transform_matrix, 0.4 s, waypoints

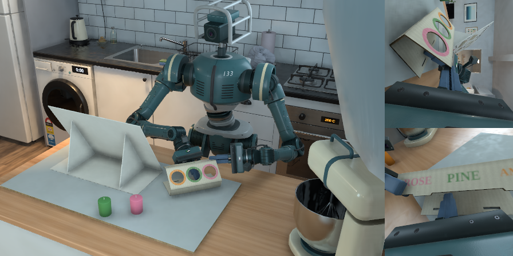R 517 64 26, 55 64 -54, 76 -65 0, 0. L 472 109 89, 28 -95 -12, -24 -19 95, 2. Base. Camera 1805 515 869, -85 -31 -42, -35 94 1
right matrix: 0.348 0.758 0.552 0.517 0.409 -0.653 0.638 0.064 0.843 0.004 -0.537 0.026; gripper: 0.000
left matrix: 0.930 -0.241 0.277 0.472 0.233 -0.194 -0.953 0.109 0.284 0.951 -0.124 0.089; gripper: 0.002
base: 0.000 0.000 0.000

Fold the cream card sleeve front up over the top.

right matrix: 0.376 0.755 0.537 0.517 0.431 -0.656 0.619 0.062 0.820 -0.001 -0.573 0.010
left matrix: 0.927 -0.250 0.279 0.472 0.229 -0.210 -0.951 0.105 0.296 0.945 -0.137 0.089; gripper: 0.000
